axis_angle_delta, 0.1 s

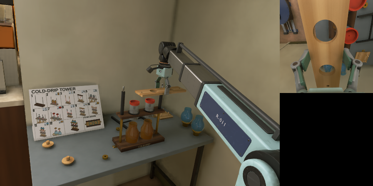R 747 -188 1110, 0 0 -100, 100 0 0, 75. Camera -78 466 1433, 81 -50 -32, -50 -86 9

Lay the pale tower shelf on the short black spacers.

position: 3.8 3.6 4.5; rotation: 0.99 0.07 0.09 0.1; gripper: 6.3
